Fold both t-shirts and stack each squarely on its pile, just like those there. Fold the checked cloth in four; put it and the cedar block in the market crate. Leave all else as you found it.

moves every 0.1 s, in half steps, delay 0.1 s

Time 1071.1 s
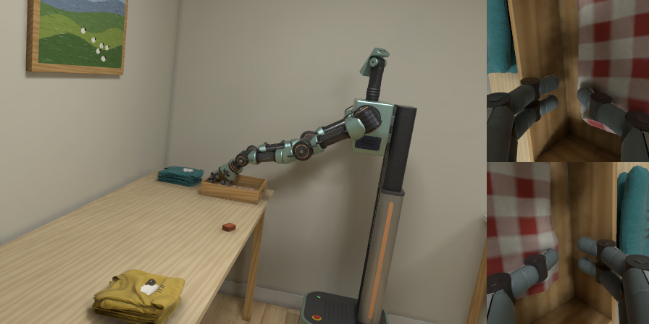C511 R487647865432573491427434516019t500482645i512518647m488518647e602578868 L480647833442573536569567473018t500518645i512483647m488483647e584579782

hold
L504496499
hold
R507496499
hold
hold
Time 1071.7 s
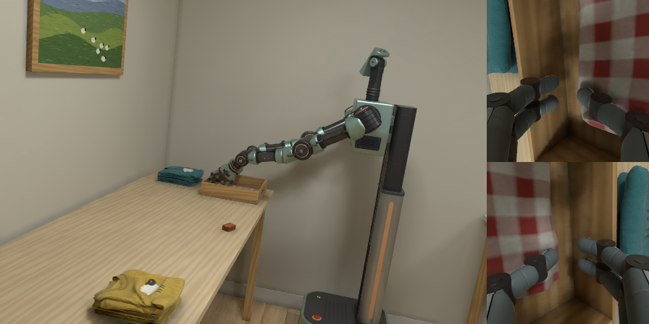C511 R487648865432573490427434516019t500482645i512518647m488518647e603579868 L480647833442573536569567473018t500518645i512483647m488483647e583578782

hold
R506486498 L506486498
R509474498500500497500 L510476497500500497500
R514462499499500493500 L515462496501500494500
R520452499498500491500t500498500i500501500m500501500 L518452493501500492500t500502500i500498500m500498500
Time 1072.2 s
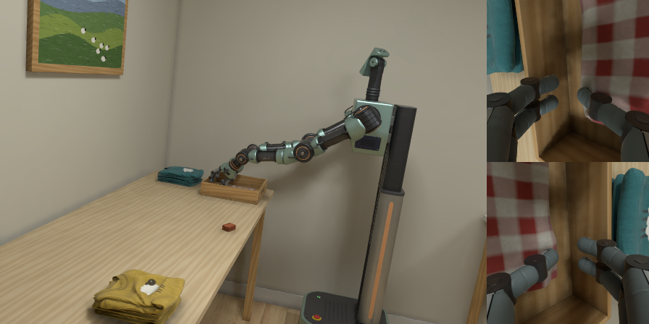C511 R487645864433574491426435516019t500482645i512518647m488518647e604581868 L481645833443574536570567473018t500518645i512483647m488483647e585581782

R526444500497498490500 L522444490504498489500
R532442502494498489500t500496500i500504500m500504500 L530442486504498486500t500504500i500496500m500496500
R539442504491496486500 L536444481506500482500
R546444506490494485500t500497500i500504500m500504500 L541444477506502479500t500504500i500496500m500496500
R552446510487494484500t500497500i500503500m500503500 L544448472508502478500t500503500i500496500m500497500
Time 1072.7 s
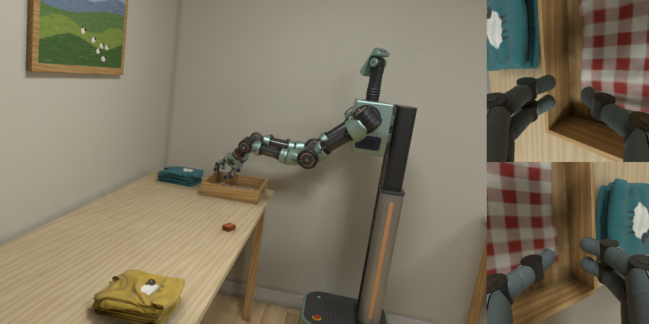C511 R497629865442580484418445517027t500478646i512521647m488521647e610588866 L489630829454580539578557476027t500523645i512479647m488479647e591588780

R554452510486494483500t500496500i500504500m500503500 L546450471510500477500t500504500i500496500m500496500
R553452511486494483500t500495500i500505500m500504500 L546454468508500475500t500504500i500496500m500496500
R553454511485494481500t500497500i500503500 L543454465508502475500t500504500i500496500m500496500
R553458511483494483500t500494500i500506500m500506500 L542458463507502477500t500506500i500494500m500494500
R550460511486496483500t500497500i500503500m500504500 L540458460507502477500t500504500i500496500m500496500
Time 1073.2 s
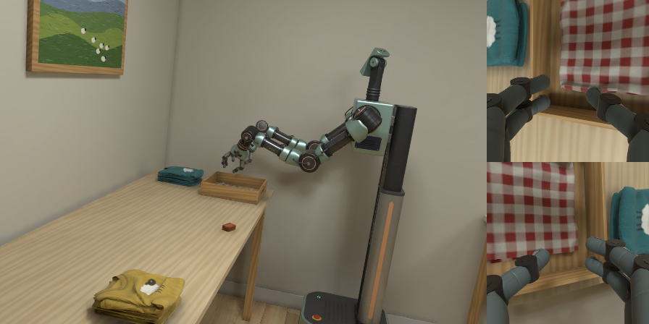C511 R510618867455585471411460519038t500472646i512527647m488527647e612590872 L500618821471584545588542479040t500529645i512472647m488473647e591591774

R553462511486496483500t500493500i500507500m500507500 L540460457507502477500t500506500i500493500m500493500
R551462512487496484500t500497500i500503500m500504500 L540462454506502479500t500504500i500496500m500496500
R547468511489496486500t500493500i500507500m500507500 L537468457505502481500t500506500i500494500m500494500
R542472510490498488500t500497500i500504500m500503500 L532474461505500483500t500504500
R531480506491498489500t500495500i500505500m500505500 L523480471503500487500t500504500i500495500m500495500
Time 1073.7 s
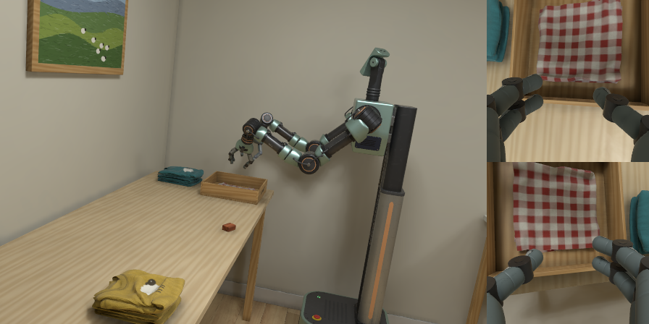C511 R522610870466586462406472520053t500464646i512534647m488534647e613591877 L509610811486586549594528479053t500536645i512466647m488466647e590592767

R522488505 L518488481502500490500i500497500m500497500
R513492503497498497500 L510492490
R506496501499500498500
hold
hold
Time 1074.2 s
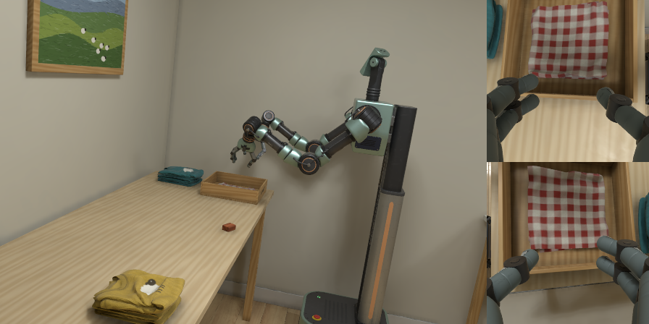C511 R525608870470586459405477521059t500461646i512537647m488538647e614591880 L512608807490586550595523480059t500539645i512462647m488462647e589592763

hold
hold
R500500500
R498500501
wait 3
L498498488500498500500
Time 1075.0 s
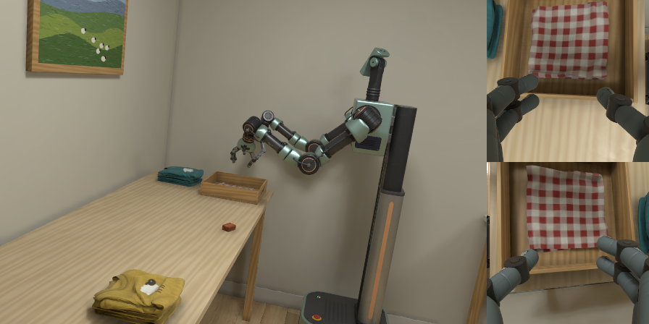C511 R525608871470586459405477521059t500461646i512537647m488538647e614591880 L512609807490586550595523480059t500539645i512462647m488462647e589592763

L493498475499494498500t500501500i500499500m500499500
L486498460499488496500
L483498447499484496500t500501500
L480498431499480496500t500501500i500499500m500499500
L477500418498476494500t500502500m500498500
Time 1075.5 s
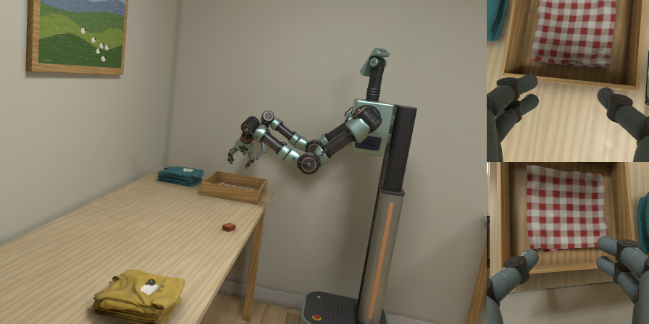C511 R525608871470586459405477521059t500461646i512537647m488538647e614591880 L508609798488587549597520488061t500539645i512462647m488462647e587591758

L476502406498472494500i500499500
L476504401498470494500i500498500
R502498499 L479504398497470493500
L483504400498470491500t500501500i500498500m500498500
L486504400498470491500
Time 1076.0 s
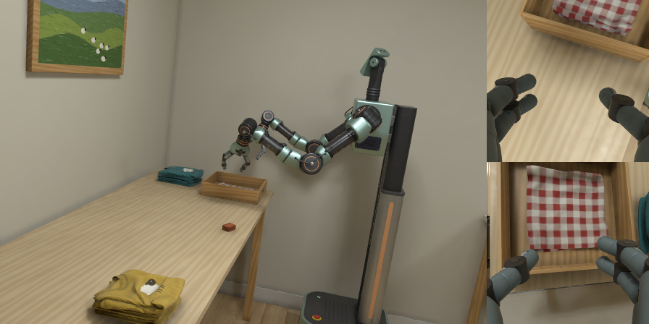C511 R525608870470586459405477521059t500461646i512537647m488538647e614591880 L501610774482589543598514513064t500541645i512460647m488460647e586588742

L488508399497468493500t500502500i500498500
L491508404498470494500
L493510403498470494500m500499500
L496510403498472494500
L500514408497474493500t500501500i500499500m500498500
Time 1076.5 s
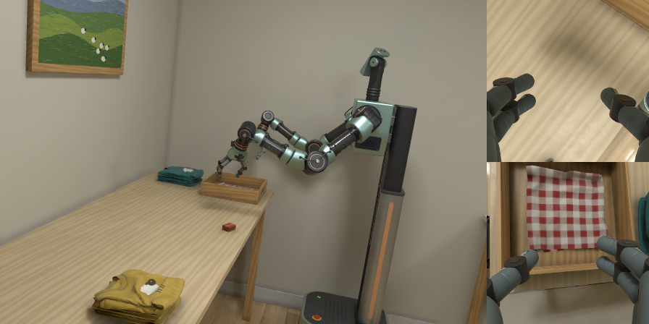C511 R525608870470586459405477521059t500461646i512537647m488538647e614591880 L498613745477591535591507541068t500543645i512458647m488458647e587583724

L504520407497474493500
L510526407498474494500t500502500i500498500
L515532408498474494500
L520536407498474494500m500499500
L525542407498474494500
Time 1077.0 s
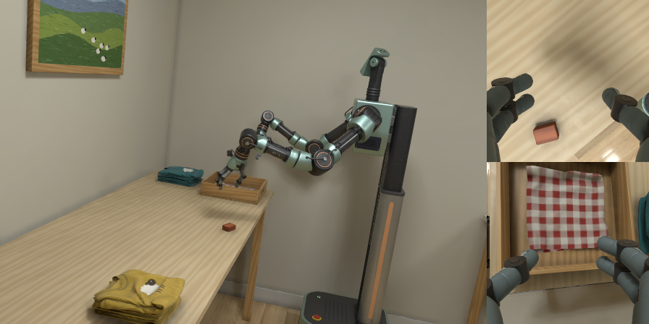C511 R525608870470586459405477521059t500461646i512537647m488538647e614591880 L499620723476593529581503559071t500544645i512457647m488457647e591581715

L528546410496474495500t500501500i500499500m500499500
L532546415496476495500m500499500
L531542424498480494500
L526536437499482496500
L522530448497484497500t500501500i500499500m500499500
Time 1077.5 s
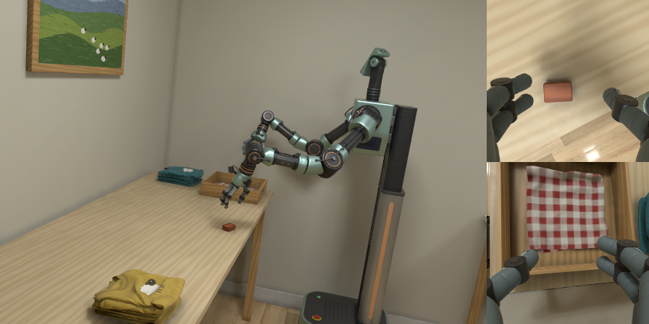C511 R525608870470586459405477521059t500461646i512537647m488538647e614591880 L506632699475594522566500575072t500545645i512456647m488456647e598579705

L520524461497488497500
L515514475499492498500
L510506490
hold
hold
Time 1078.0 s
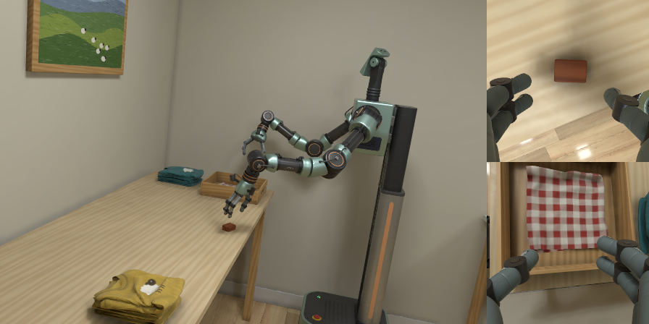C511 R525608870470586459405477521059t500461646i512537647m488538647e613591880 L509637693475595519561500579074t500546645i512455647m488455647e600579703

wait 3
L503496503
L504496505
hold
hold
L503496500
L501498502
L498502504
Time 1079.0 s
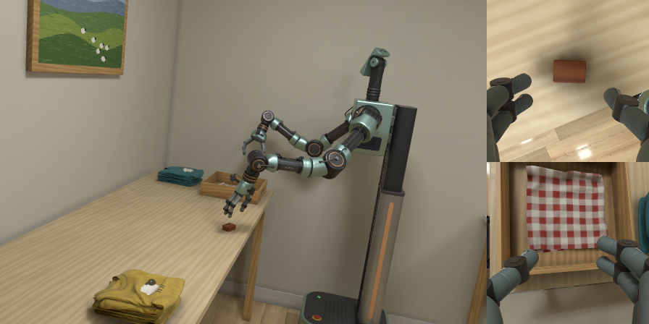C511 R525608870470586459405477521059t500461646i512537647m488538647e614591880 L509637693475595519561500579074t500546645i512455647m488455647e600579703

L495508509t500499500m500501500
L490516513500498500500t500495500i500503500m500503500
L487524516t500498500i500502500m500502500
L490528516t500496500i500504500m500503500
L492530512498498501500t500499500i500502500
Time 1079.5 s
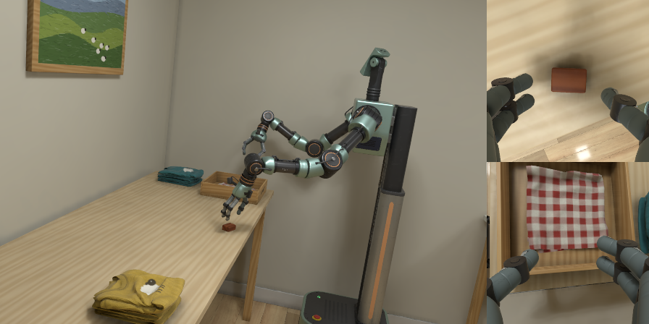C511 R525608870470586459405477521059t500461646i512537647m488538647e614591880 L506642696476595519560499580069t500543645i512457647m488458647e596580707

L496530508t500496500i500502500m500503500
L498532504t500499500i500501500m500501500
L500530503500498500500t500496500i500503500m500503500
L501530502t500500501i500501500m500501500
L504526502t500496500i500503500m500503500
